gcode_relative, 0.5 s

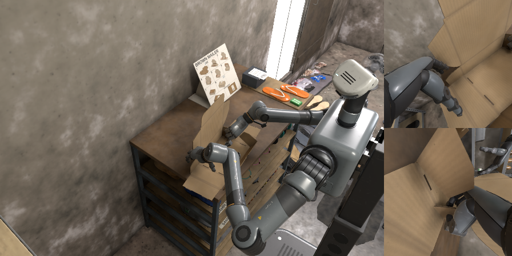R 566 -116 23, 65 4 -76, -7 100 -1, 0, tips 13 31 106, 24 46 104, 6 47 63, -14 43 56. L 514 188 121, -1 -20 -98, -100 10 -1, 96, tips 17 13 122, 29 -106 123, 6 -107 125, -18 -107 121. Base. Camera -35 1011 1249, 44 -59 -68, -80 -59 0

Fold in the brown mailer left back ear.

T2 G91 G1 X11.0 Y31.7 Z-6.9 A-5.5 B2.2 C12.6 S96.0
